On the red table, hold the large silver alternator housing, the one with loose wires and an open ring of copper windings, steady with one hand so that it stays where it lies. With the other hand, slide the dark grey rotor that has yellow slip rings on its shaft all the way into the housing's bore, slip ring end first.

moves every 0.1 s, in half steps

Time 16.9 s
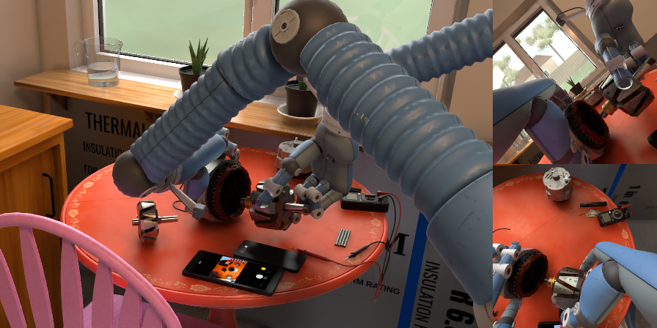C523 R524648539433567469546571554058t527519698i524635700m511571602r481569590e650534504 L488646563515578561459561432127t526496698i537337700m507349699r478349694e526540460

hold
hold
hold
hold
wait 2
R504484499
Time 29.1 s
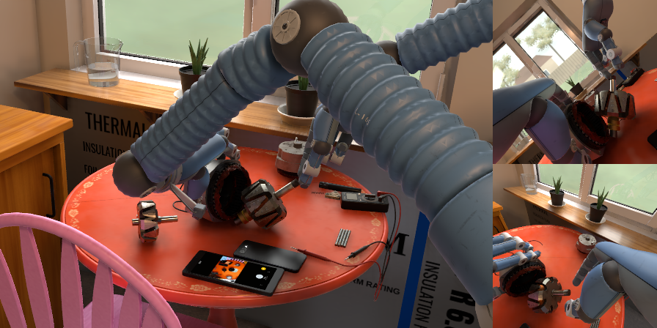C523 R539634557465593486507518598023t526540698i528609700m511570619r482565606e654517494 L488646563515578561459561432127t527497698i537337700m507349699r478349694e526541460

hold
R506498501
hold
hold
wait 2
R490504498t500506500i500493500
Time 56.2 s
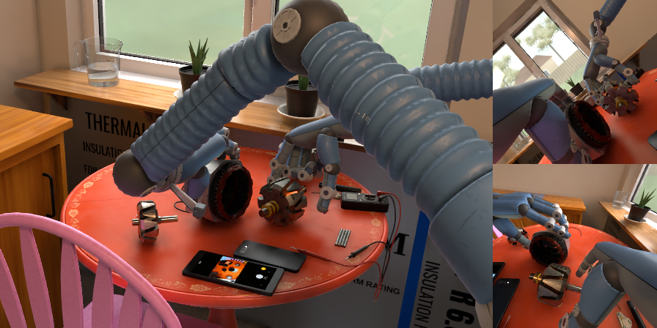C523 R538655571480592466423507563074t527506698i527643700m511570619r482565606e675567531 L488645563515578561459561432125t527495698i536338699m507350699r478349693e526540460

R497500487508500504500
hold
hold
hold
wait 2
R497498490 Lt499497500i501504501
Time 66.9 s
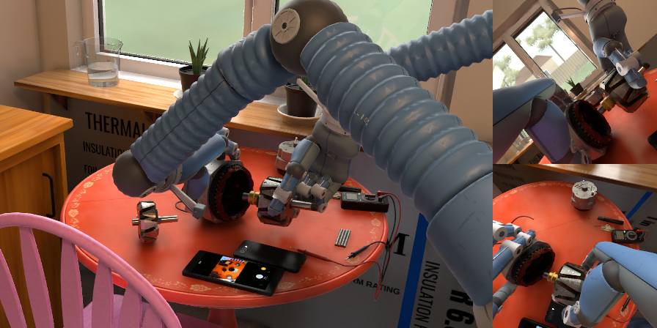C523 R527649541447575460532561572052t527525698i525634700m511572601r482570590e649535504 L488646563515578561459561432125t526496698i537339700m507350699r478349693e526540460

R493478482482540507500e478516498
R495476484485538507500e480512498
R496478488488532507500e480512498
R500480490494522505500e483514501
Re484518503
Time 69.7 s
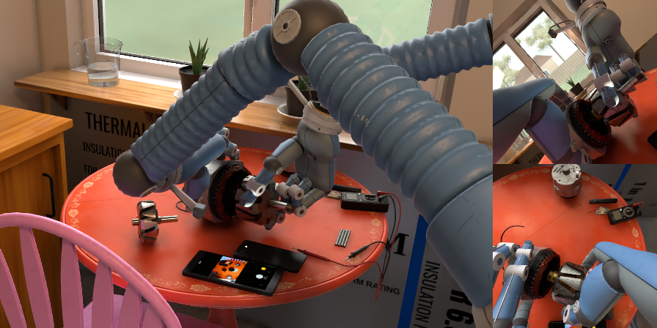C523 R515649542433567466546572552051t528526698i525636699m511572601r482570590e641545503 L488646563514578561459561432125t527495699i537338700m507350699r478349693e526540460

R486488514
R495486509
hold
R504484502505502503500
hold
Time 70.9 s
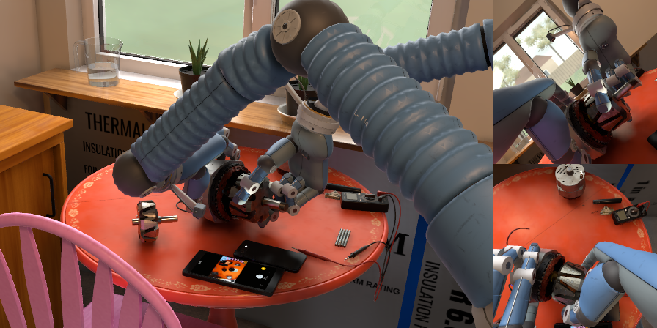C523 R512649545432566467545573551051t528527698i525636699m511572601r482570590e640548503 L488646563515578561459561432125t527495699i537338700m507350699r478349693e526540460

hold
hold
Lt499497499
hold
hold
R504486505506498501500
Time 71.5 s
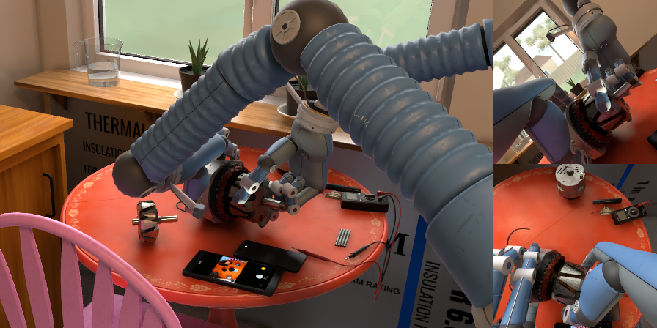C523 R512649545432566467545573551051t528527698i525636699m511572601r482570590e640548503 L488646563515578561459561433124t526495697i537338700m507350699r478349693e526540460

R499488508504496502500
R494490515 Lt500496500i500504500m500503500r500502500
R488490517
R484490518
R483488517506500501500 L503496497
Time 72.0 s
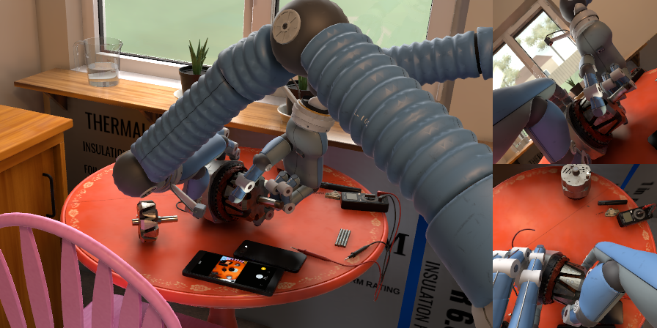C523 R509650547433565465544573552051t528527698i525636699m511572601r482570590e637553503 L488646563514578561459561432124t526495697i537339699m507351699r478351693e526540460

R486488514
R487488513
R490488510e464586488 Le489524506
R493488511e470590491 Le489522506
R495488509
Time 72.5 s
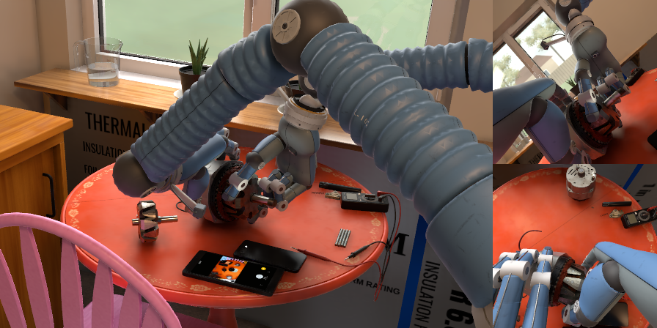C523 R506650549434566465545572552051t529527698i524636699m511572601r482570590e633560501 L488646563514578561459561432124t526495697i537339699m507351699r478351693e526540460

R496490508
Re482570497
R505488503e482566494
Re481564492
R508486504504500502500e476572489 Le494524505
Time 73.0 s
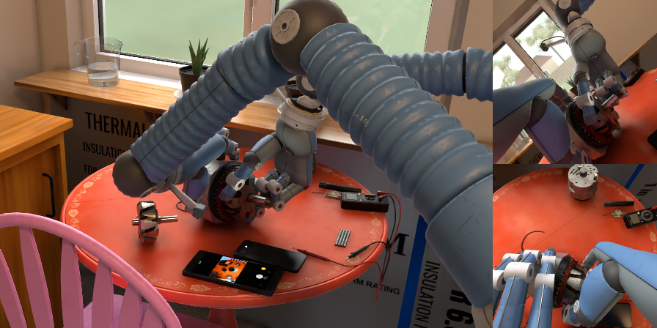C523 R504651550433566465545573552051t529527698i524636699m511572601r482570590e633566502 L488646562515578561459561432124t526495697i537340699m507351699r478351693e526540460

Re474574487 Le494524505
Re474574487 Le494524505
Re474574487 Le494524505
Re474574487 Le494524505
Re474576487 Le494524505
Re474576487 Le494524505
R507486502e474578487 Le492524506
R506486501e474590487
Re471574483
R504488502e473618488 Le488524507
R505488503e474630490 Le489524506
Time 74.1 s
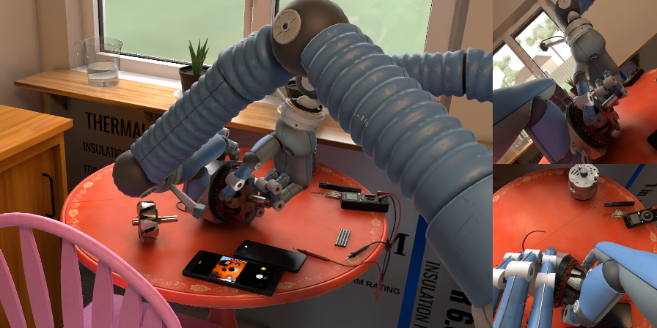C523 R504650550433566465544572553051t529527698i524636699m511572601r482570590e633566502 L488646562515578561459561432124t526495697i537340699m507351699r478351693e527540460

Re474628490
Lt502495501i500501500
R519496521
hold
hold
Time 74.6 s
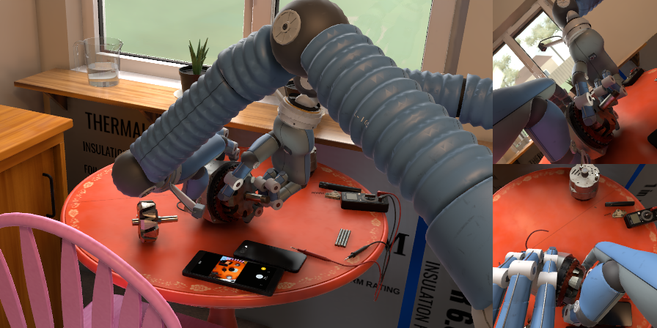C523 R503650550434566465545572553050t528529698i524637699m511572601r482569590e634579505 L488646562514578561459561432123t526495698i537340699m507351699r478351693e526541460

hold
R510492502 L504498499
Rt501523496i504471498
Li500503501
hold
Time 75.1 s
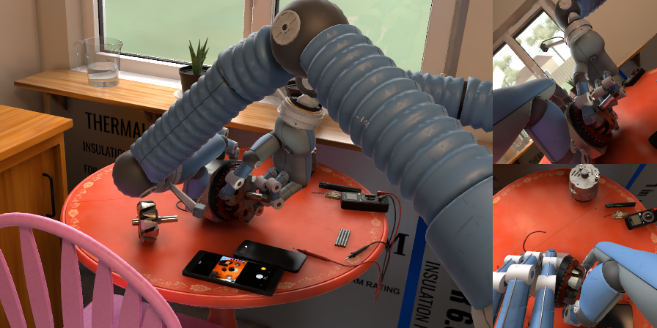C523 R504650552433566465544573553050t527528698i524636699m511572601r482570590e635581506 L488645563514577562459561433123t527493698i536339699m507351699r478351693e526541460

R508502494499500498500t502521496i504474498 L505496496
Rt501509499i502488500
R507500492t500499500i500501500
Rt500499500i499502500
Rt500498500i499503500
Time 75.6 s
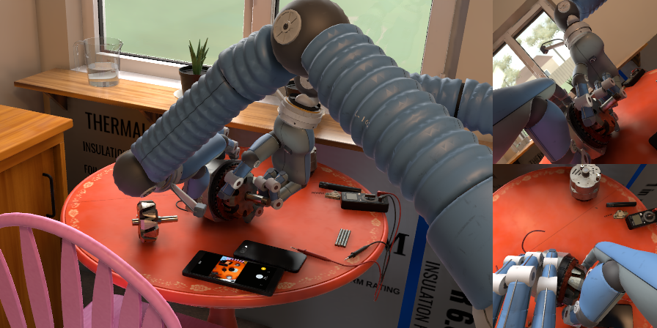C523 R503650552433565464544573552054t527526698i524639699m511572601r482569590e632581503 L488645563514577562459561433122t527493698i536339699m507351699r478351693e526541460

Rt500496500i500502500 L503500497
Rt500484500i501508501m500498506r500498505
Rt500484500i502509501m500499509r500498508
Rt499489499i502510500m500500509r500498508
R509502492501500502500i503510499m500500510r500499509
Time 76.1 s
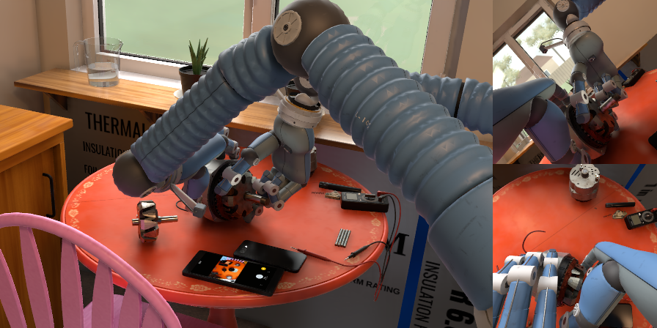C523 R503650552433566465545573552071t527509698i525642700m511571611r482567599e631581502 L488645563514577562459561433122t527493698i536339699m507351699r478351693e526541460

Ri503511499m500499508r500498507
Rm500499506r500498506
Ri502511499m500500503
Ri501512498m500500503
Ri501512498m500500503r500500501
Ri501512498
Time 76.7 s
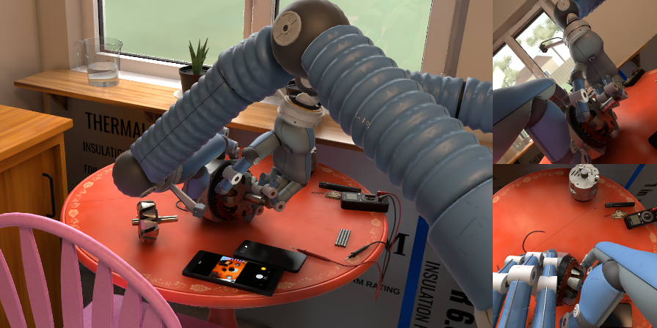C523 R504649552433566465545573552072t526509697i527645700m511570619r482565606e632581504 L488645563515577562459561433122t527493698i536339699m507351699r478351693e526541460

Ri501512498m499501503
Ri500512498
Lt500498500i501503501
hold
hold
hold
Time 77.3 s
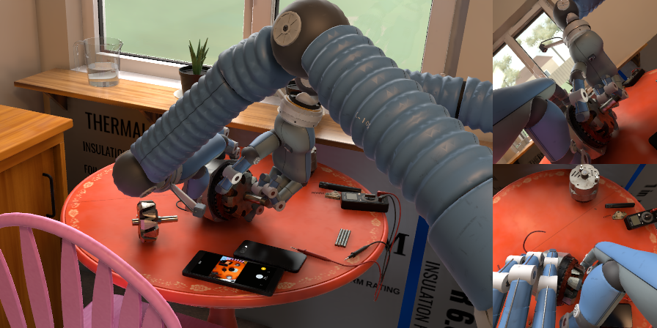C523 R504649552433566465545573552073t526509697i527646700m510570620r482565607e632581503 L488645563515577562459562433122t526493698i537339699m507351699r478351693e526541460

Ri499512499m501500501
hold
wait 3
Ri500512497
Ri500513497
Rm499500500
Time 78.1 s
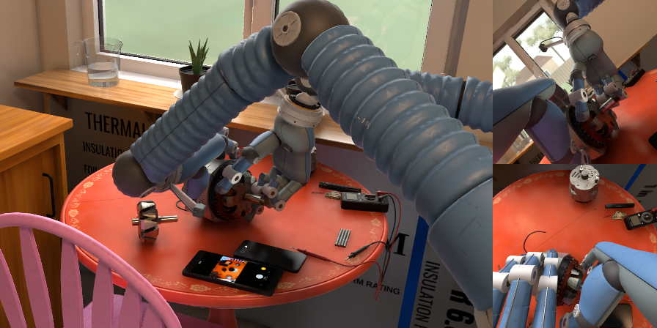C523 R504649552433566466545572553073t526509697i527646700m511570620r482565607e632581504 L488645563515577562459562433122t526493698i537339699m507351699r478351693e526541460

hold
hold
Rm500500499
hold
hold
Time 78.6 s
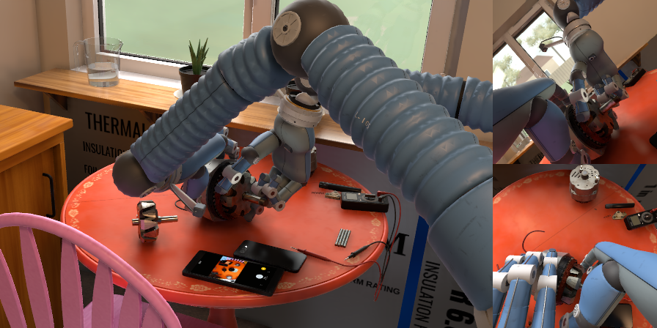C523 R503649552433566466545572553073t526509697i527647700m510570620r482565607e632581504 L488645563514577562459562433123t526494698i537339699m507351699r478351693e526541460

hold
Ri499513498
Rm501500500
hold
hold
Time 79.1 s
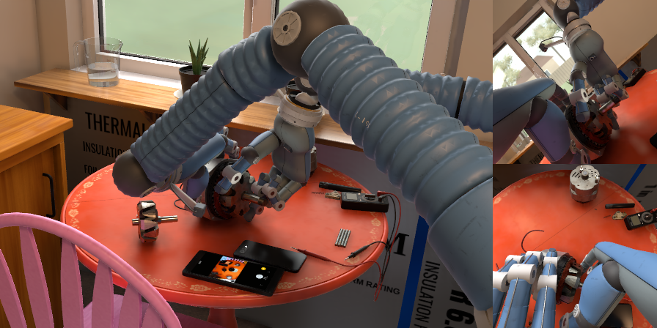C523 R503649552433566466545572553074t526509697i526647700m511570619r482565607e632581504 L488645563514577562459562433123t525494698i536339699m507350699r478351693e526541460

hold
Ri500513497
hold
hold
hold
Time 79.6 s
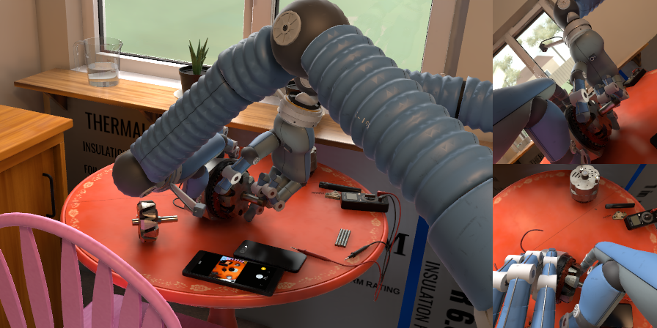C523 R503649552433566466545572553074t526509697i526647699m511570619r482565607e632581504 L488645563514577562459562433124t525494698i536339699m506350699r478351693e526541460

hold
hold
Ri499512498 Lt503497501
hold
hold
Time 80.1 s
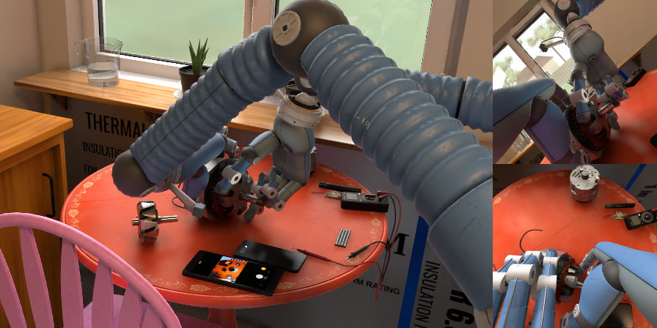C523 R503649552433566466544572553074t526509697i526647699m511570619r482565607e632581504 L487645563514577562459562433124t526494698i536339699m506350699r478351693e526541460

Ri500512499m499500500
R510508497i500511499
R513508500
R514506502
R517506505
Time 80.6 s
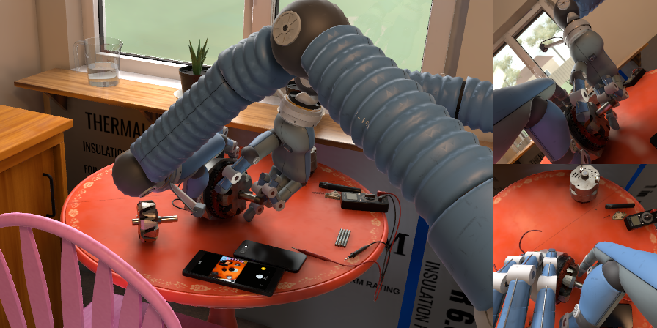C523 R503649552433566465545572553073t526509697i526646700m510570619r482565607e632581503 L487645563514577562459562433125t526495698i536338699m506350699r478351693e526541460

R518504506
R519504505i500513498
R520502499
R525502490
R536500481
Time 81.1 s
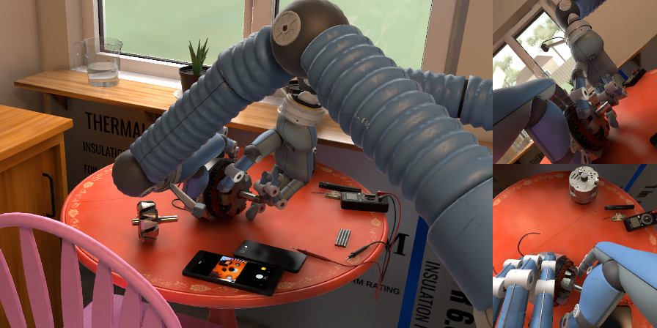C523 R505649553433566466544573553074t526509697i527648700m510570619r482565607e634580506 L487645563514577562459562433125t526495698i536338699m506350699r478351693e526541460

R549496471
R564494462503502497500
R573492454509502492500i498508498
R579494455517504489500i498505498
R581496461525504483500i499501499
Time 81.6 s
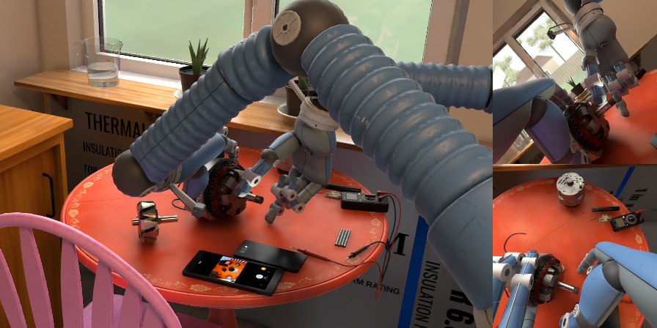C523 R515648548433569472547568556079t526509697i526657698m510570619r482565607e652575520 L488645563514577562459562433125t526495698i536338699m506350699r478351693e526541460

R581500476528506480500i500494500e530462515
R582506493531506478500i500488502e518466506
R577512510528506480500i500487502e511476504
R569514522522504482500i501490501e511490504
R551514528516502487500
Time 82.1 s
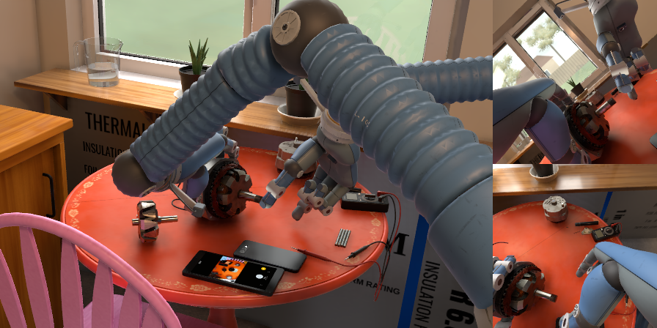C523 R530650547440580489556551566071t526509697i526642700m510570619r482565607e660567524 L488645563514577562459562433125t526495698i536338699m506350699r478351693e526541460

R529512533
R514510527
hold
hold
hold
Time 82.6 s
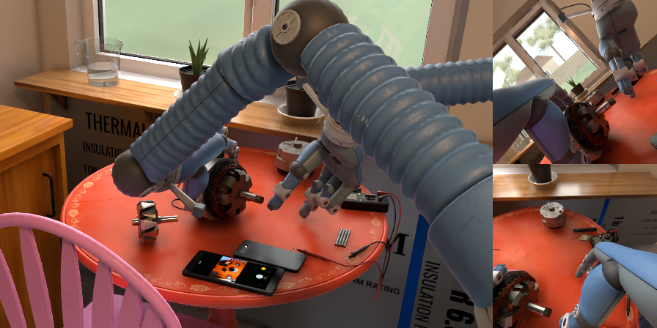C523 R533652552443582492558547567070t526509697i527640700m510570619r482565607e660567524 L487645563514577562459562433125t526495698i536338699m507350699r478351693e526541460

hold
hold
hold
R502498499
hold
hold
R503498497
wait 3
R495498507500502500500
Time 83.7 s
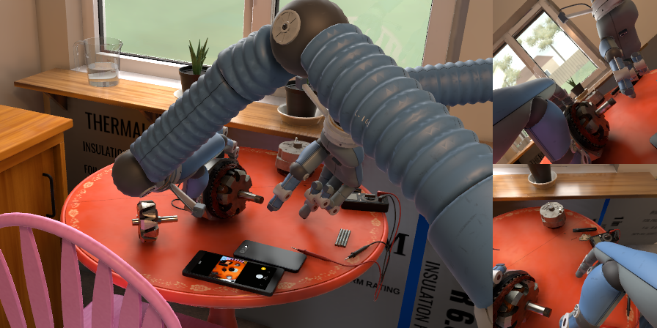C523 R533652552443582492558546567070t526509697i527640700m510570619r482565607e660567524 L487645563514577562459562433125t526495698i536338699m507350699r478351693e526541460

R486498514
R478500520
R476500522
R481500518500500500500
R490498513
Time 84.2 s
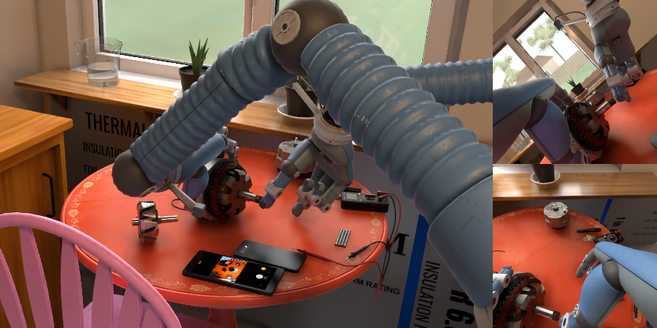C523 R529653556444582492559546566070t526509697i527640700m510570619r482565607e655568521 L487645563514577562459562433125t526495698i536338699m507350699r478351693e526541460

R500498513
R506498511
R510498512t501501501
R511496514
R510496512
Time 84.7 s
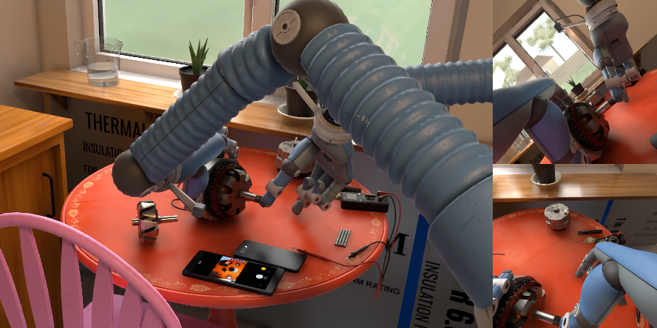C523 R530653558444582492558546567071t525509698i527640700m510570619r482565607e655569522 L487645563514577562459562433125t526495698i536338699m507350699r478351693e526541460

R509496511
hold
R503498500 L507502497
R498498494
R493498488t503501500e476520489
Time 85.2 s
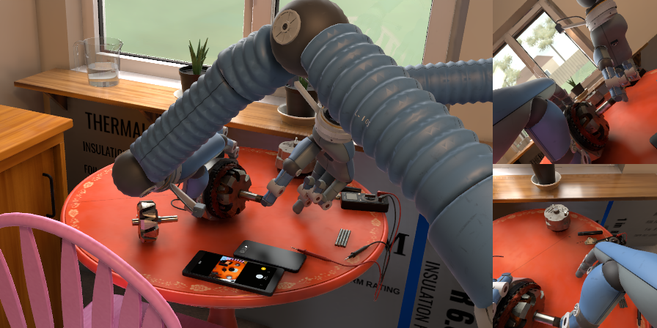C523 R530653559443582492558546567070t525509698i527640700m510570619r482565607e656569522 L487645563514577562459562433125t526495698i536338699m507350699r478351693e526541460

R490496485t503501500
R489498483
R489498483
R489498483t503499500
R490498485
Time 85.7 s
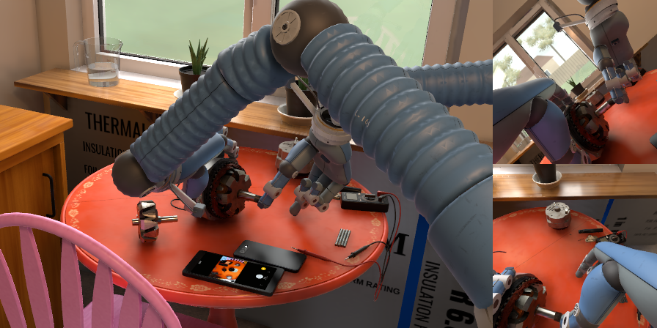C523 R528653557443582492558546567068t526511698i527640700m510570619r482565607e654569521 L487645563514577562459562433125t525496698i536338699m507350699r478351693e526541460

R493496488t503498500
R498496494
R503496500
R506498508t504497500
R510498512
